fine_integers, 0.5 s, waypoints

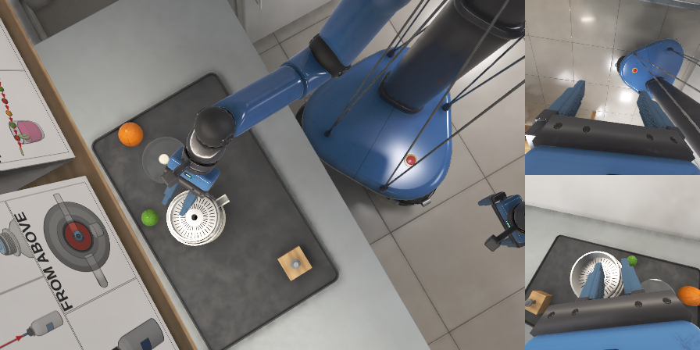R 614 -378 194, 72 -5 -69, -5 -100 2, 32. L 275 272 56, 3 1 -100, -54 -84 -2, 94. Base. Camera 577 -200 1354, -9 -5 -99, -51 86 1
61416,-37800,19388,28534,-524,12172,3215,27451,27238,5617,-30006,8769,-420,9400,0,0,0

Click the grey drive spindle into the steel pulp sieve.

60361,-26465,20109,29188,2378,12764,3215,27439,27273,5608,-30009,8770,-428,9400,-3,-12,4
